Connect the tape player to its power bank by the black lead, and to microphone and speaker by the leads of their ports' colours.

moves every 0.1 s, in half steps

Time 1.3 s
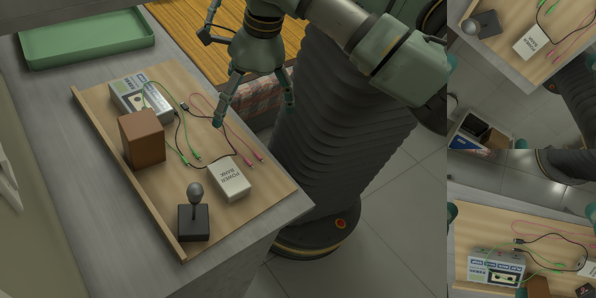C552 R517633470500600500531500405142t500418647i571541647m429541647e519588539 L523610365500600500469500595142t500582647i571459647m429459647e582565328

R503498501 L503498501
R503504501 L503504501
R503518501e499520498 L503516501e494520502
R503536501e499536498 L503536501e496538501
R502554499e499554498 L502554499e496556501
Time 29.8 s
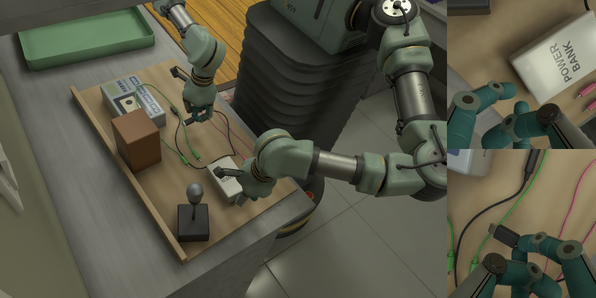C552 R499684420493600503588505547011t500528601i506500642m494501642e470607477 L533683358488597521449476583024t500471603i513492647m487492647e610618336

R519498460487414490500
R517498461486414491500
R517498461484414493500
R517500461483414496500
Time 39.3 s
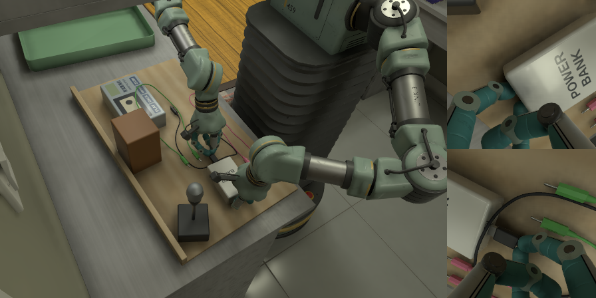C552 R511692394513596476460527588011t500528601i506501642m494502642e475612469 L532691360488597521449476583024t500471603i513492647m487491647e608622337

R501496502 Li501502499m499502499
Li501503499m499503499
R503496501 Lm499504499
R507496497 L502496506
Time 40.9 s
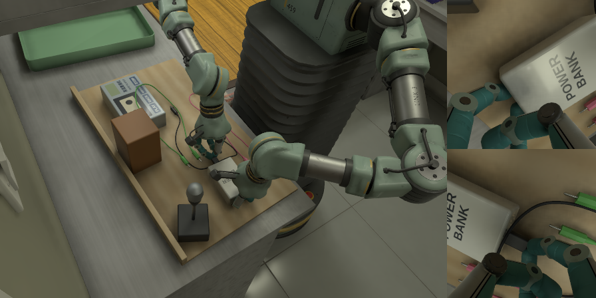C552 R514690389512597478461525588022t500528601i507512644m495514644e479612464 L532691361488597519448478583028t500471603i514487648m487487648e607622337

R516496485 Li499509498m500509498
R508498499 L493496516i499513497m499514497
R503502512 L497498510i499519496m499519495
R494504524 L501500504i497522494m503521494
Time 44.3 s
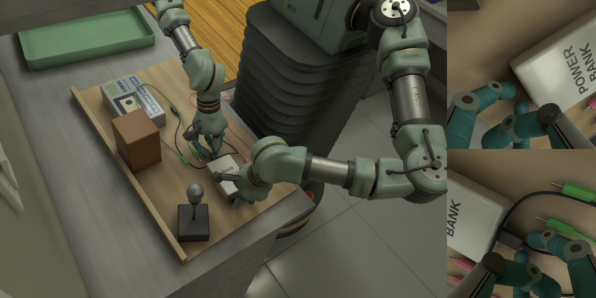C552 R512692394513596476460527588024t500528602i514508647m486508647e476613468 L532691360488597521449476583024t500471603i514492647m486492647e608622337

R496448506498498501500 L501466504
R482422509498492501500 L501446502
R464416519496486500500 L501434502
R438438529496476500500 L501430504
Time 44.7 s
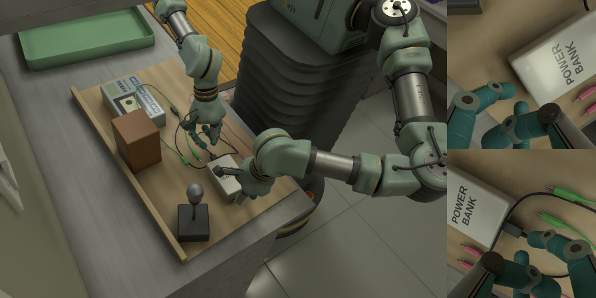C552 R509681395514596475456528585024t500528602i514508647m486508647e474606470 L533684360488597521449476583024t500471603i513492647m486492647e609620337

R424474537493472499500 L500430504
R427514534495474498500 L500436504
R444538527496480500500 L499444503
R468536517 L501460502
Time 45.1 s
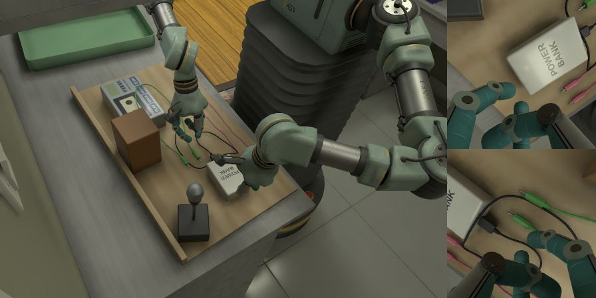C552 R499683399518595475446531578024t500528602i514508647m486508647e469606479 L532674361488597521449476583024t500471603i513492647m486492647e609615336

R487522510498494501500
hold
hold
hold
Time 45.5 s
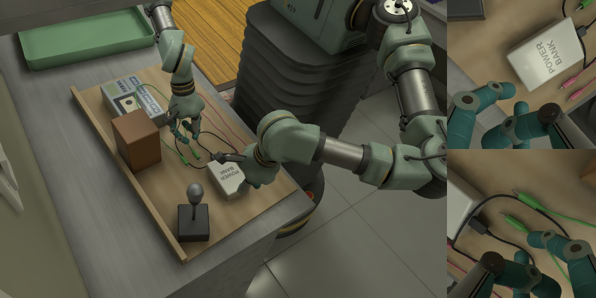C552 R498684400518595475444531577024t500528602i514508647m486508647e469608480 L533673360488597521449476583024t500471603i513492647m486492647e609614336

hold
R501498502
hold
L499496503
hold
L498496505
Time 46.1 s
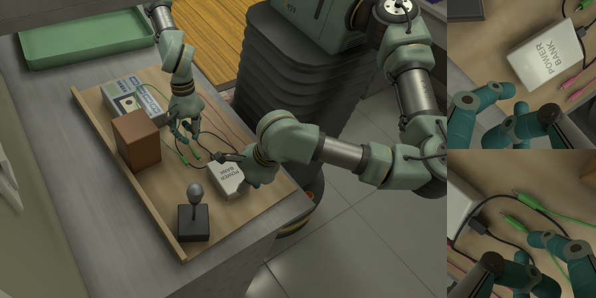C552 R498685400518595475444531577024t500528602i514508647m486508647e469608480 L532673360488597521449476583024t500471603i513492647m486492647e609614335

hold
hold
hold
hold
R506516493
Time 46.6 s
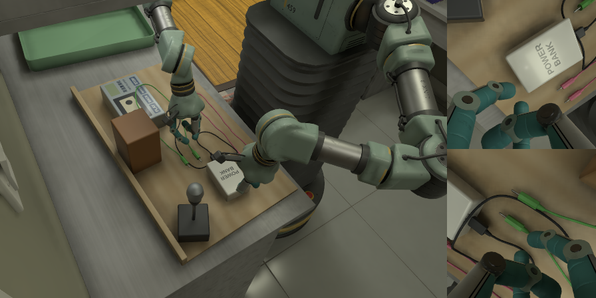C552 R498685400518595475444531577024t500528602i514508647m486508647e469608480 L532673361488597521449476583024t500471603i513492647m486492647e609614336

R510532487
R510542487
R506540493500500500500
R504530499
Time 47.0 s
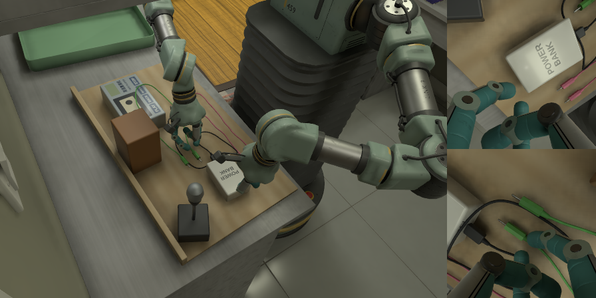C552 R499690398518595475444531577024t500528602i514508647m486508647e471612478 L532673361488597521449476583024t500471603i513492647m486492647e609614336

R501522502
hold
hold
hold
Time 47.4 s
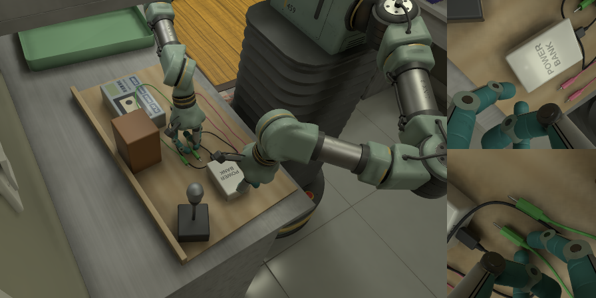C552 R499693398518595475444531577024t500528602i514508647m486508647e471614477 L532673361488597521449476583024t500471603i513492647m486492647e609614336

hold
Ri499500500m501500500 L501498502
hold
Ri491495499m509496499
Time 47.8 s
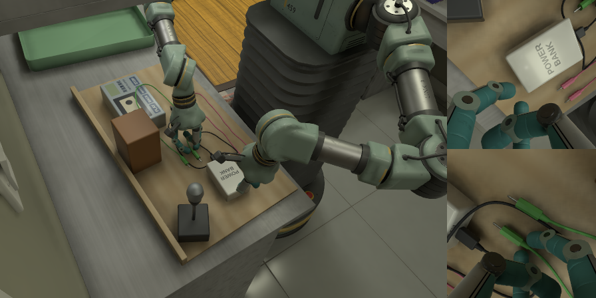C552 R499693398518595475444531577023t500528602i513507647m487507647e471614477 L532673361488597521449476583024t500471603i513492647m486492647e609614336

Ri481489488m519490488
Ri483490489m517491489
Ri487494490
Ri489500493m510499494
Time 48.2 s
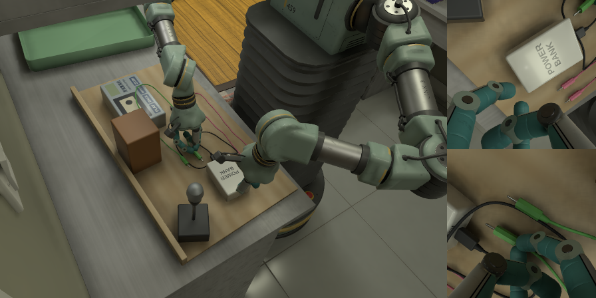C552 R499693398518595475444531577011t500528602i506499642m494500642e471614477 L532673361488597521449476583024t500471603i513492647m486492647e609614336

Ri489502494m510501495
hold
Ri489500494m510500495
Rm510498495
hold
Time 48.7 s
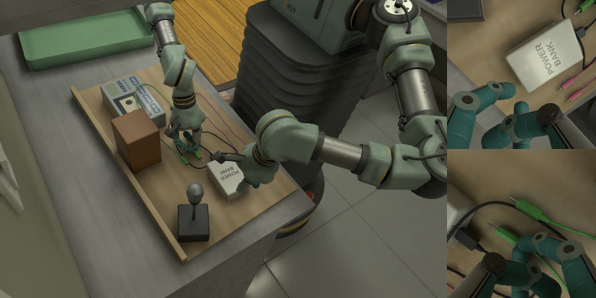C552 R499693398518595475444531577012t500528602i507501643m494501643e471614477 L532673361488597521449476583024t500471603i513492647m486492647e609614336

hold
R500476511502502499500 L483492526500494500500
R496456521502510499500 L463486552498488501500
R490444540506526500500 L438486583498480501500
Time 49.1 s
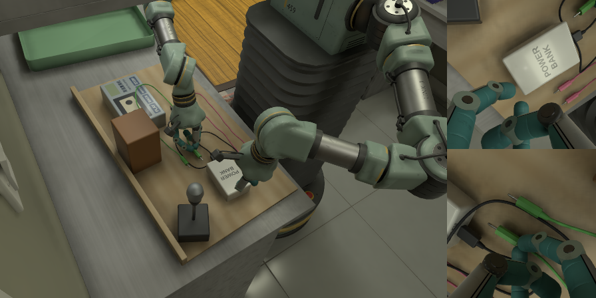C552 R499692398518595475445531577011t500528602i507501643m494501643e470612478 L531673362487597521448476582024t500471603i513492647m486492647e606615336

R484448562511546500500 L423488604498476501500
R478460584514560498500 L415492616497472499500
R473474599514566498500 L410494620499472498500
R469486611514568498500 L408496621500470500500
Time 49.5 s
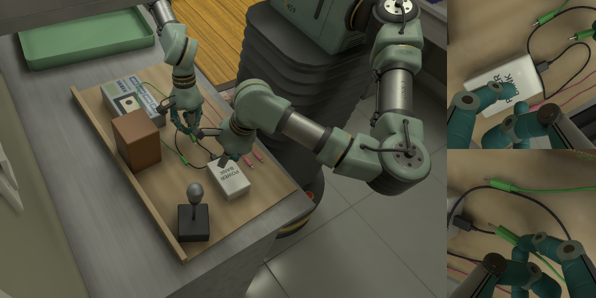C552 R495684409512597477469525591012t500528602i507501643m494501643e466606487 L517671379485597518437477574024t500471603i513492647m486492647e589618339

R467492617513570499500 L408496621500470500500
R468496619512570502500 L408496621498470501500
R468496619510570503500 L407496617498470501500
R469498620507570501500 L402496610499472503500
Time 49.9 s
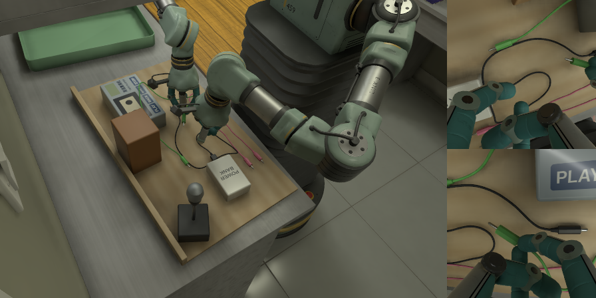C552 R490684427504598480504519598011t500528602i507501643m494501643e462604501 L503671397483597515426478563024t500471603i513492647m486492647e569621347

R468498619507570501500 L395498603501472502500
R468498619505570502500 L386498593501472502500e382514593
R468498619505570502500 L379498585501470502500
R468500619504570505500 L374496578501470502500
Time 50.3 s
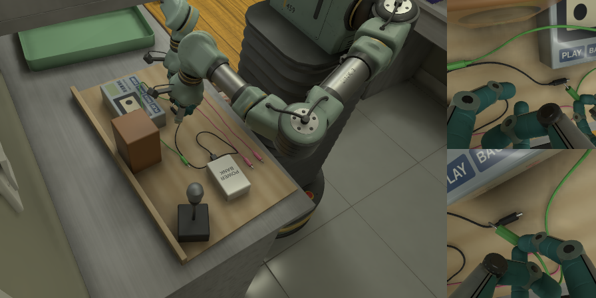C552 R484684446496599483540517590011t500528602i507501643m494501643e461605518 L485671412481597512417477551024t500471603i513492647m486492647e550622360

R468502614502570506500 L372496573499470503500
R468510603500572506500 L371496571500472504500
R466520587498570505500 L372498568500472504500
R459532559498560505500 L375500570501472504500
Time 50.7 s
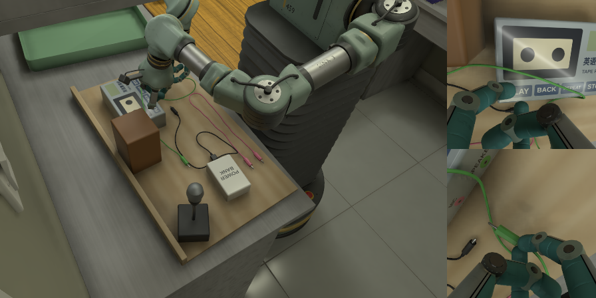C552 R478685463487598487571518568011t500528602i507501643m494501643e462607533 L464671424478597509410477537024t500471603i513492647m486492647e535621378

R449542529498546505500 L378506566501470504500e425478642
R443534497500528504500 L394518558501472504500
R444520477 L415530545500476504500
R460506475 L447526528
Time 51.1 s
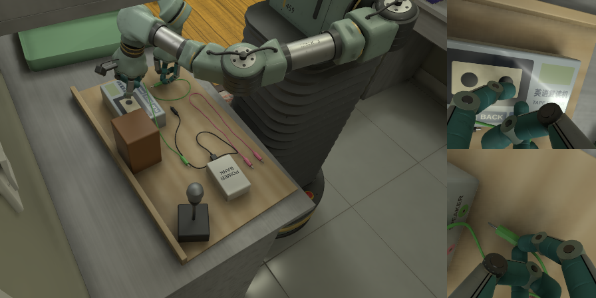C552 R469691466483598489583520552011t500528602i507501643m494501643e463611536 L446674434476597506406476523024t500471603i513492647m486492647e524618399

L475518512500492504500
L493504503
hold
hold
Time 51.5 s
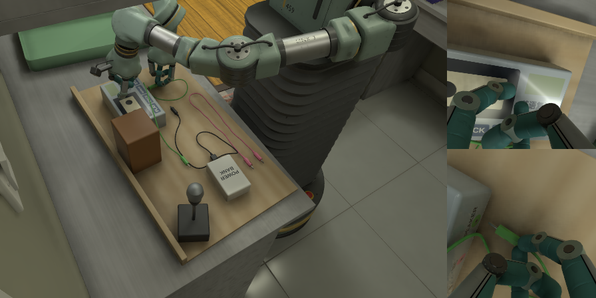C552 R467691464483598489583520552011t500528602i507501643m494501643e463611535 L443676435475597505405474520024t500471603i513492647m486492647e523619404

hold
hold
hold
L506498498
R506498498e499496496 L509496496
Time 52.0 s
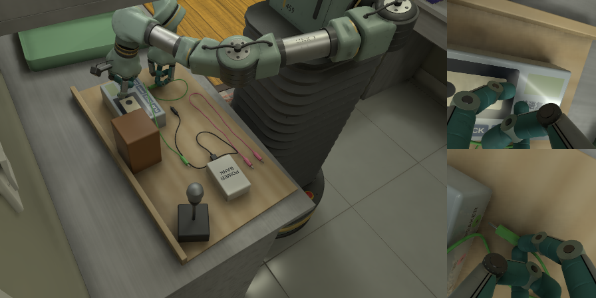C552 R466691464483598489583520552011t500528602i507501643m494501643e463611535 L442676435474597505405474519024t500471603i513492647m486492647e523619404

Re499496496
L507496497
hold
R502498499
hold
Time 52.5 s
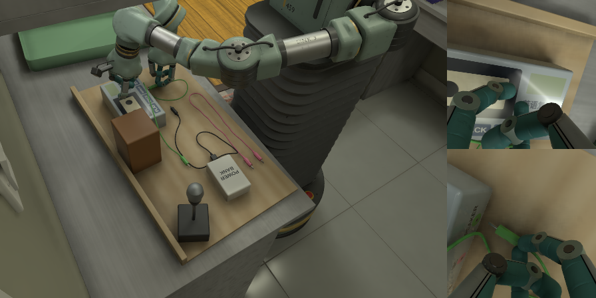C552 R467692463483598489583520552011t500528602i507501643m494501643e463611534 L443676435474597505405474519024t500471603i513492647m486492647e523619403

hold
R500496496494496507500 L504506499
R498494494492494512500 L504514499
R499494496492494512500 L506524498
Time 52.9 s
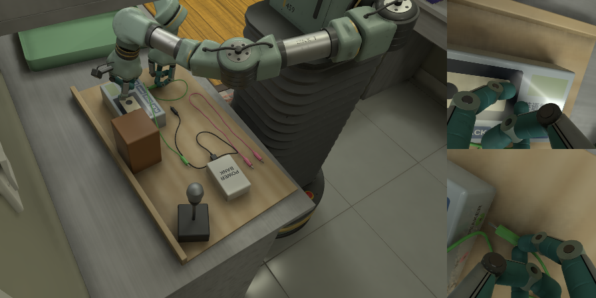C552 R466691463481597487582523553011t500528602i507501643m494501643e463611535 L443677435475597505405474519024t500471603i513492647m486492647e523619404

R499494498495496509500 L506524500
R502496499 L506518500
hold
Li499499500m500498500
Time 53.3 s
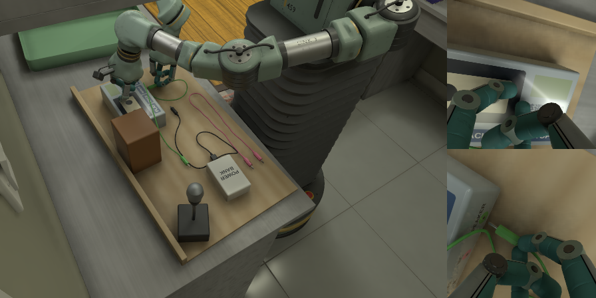C552 R466691462477596485580527554011t500528602i507501643m494501643e463611536 L444679435474596505406474520023t500471603i514494646m487494646e523621404

Li499498500m500496500
Li499496501m500495501
Li498495502m501493502
R501498497 Li498494503m501492503
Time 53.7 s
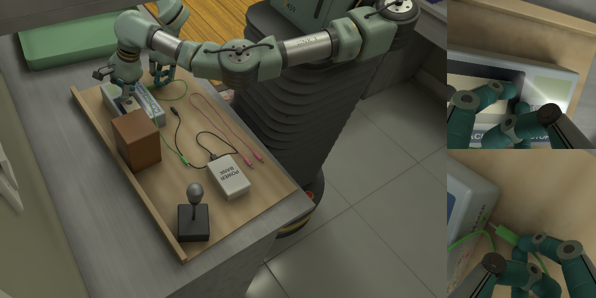C552 R466691462477596485580527554011t500528602i507501643m494501643e463611536 L443679435474596505406474520024t500471603i513493646m486493646e523621404

R497498497
R493500494499500503500
R491500493
R491498493
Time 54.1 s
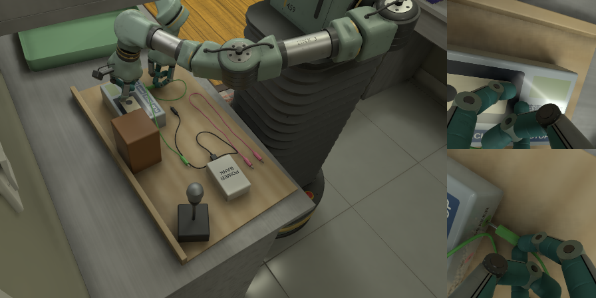C552 R465691462477596484580528553011t500528602i507501643m494501643e463612535 L443678435474596505406474520024t500471603i513492647m486492647e523620404

R491498493
R493498494
R496498495
hold
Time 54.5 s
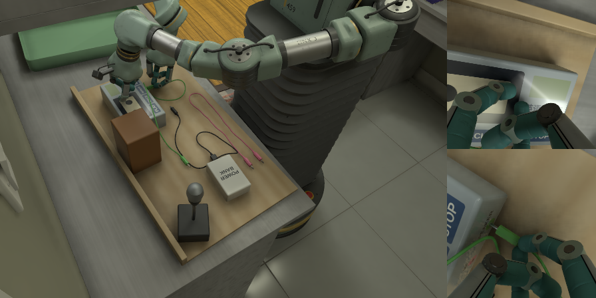C552 R464691461477596484580528553012t500528602i507501643m494502643e463612535 L443678435474596505406473520024t500471603i513492647m486492647e523620404

hold
R495498493 L507520501
R490496491 L507524501
R487496488 L510524503
R483494485 L510524503i501500499m501500499
